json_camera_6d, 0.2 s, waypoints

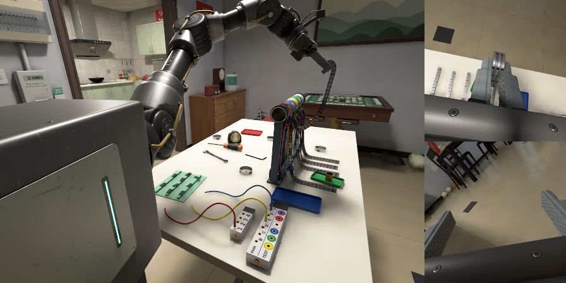R 171 734 28, 96 -5 27, 24 66 -71, 110. L 358 -231 646, 65 75 -14, -52 30 -80, 10. Base. Camera 1166, -2 -94 -35
{"right": {"position": [0.171, 0.734, 0.028], "rotation": [0.145, -0.750, -0.645, 0.236, 0.660, -0.714], "gripper": 0.110}, "left": {"position": [0.358, -0.231, 0.646], "rotation": [0.555, -0.591, -0.585, -0.521, 0.302, -0.798], "gripper": 0.010}, "base": [0.000, 0.000, 0.000]}

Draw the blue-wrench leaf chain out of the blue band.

{"right": {"position": [0.170, 0.735, 0.028], "rotation": [0.144, -0.750, -0.646, 0.236, 0.660, -0.713], "gripper": 0.110}, "left": {"position": [0.389, -0.159, 0.651], "rotation": [0.707, -0.374, -0.601, -0.515, 0.310, -0.799], "gripper": 0.000}, "base": [0.000, 0.000, 0.000]}
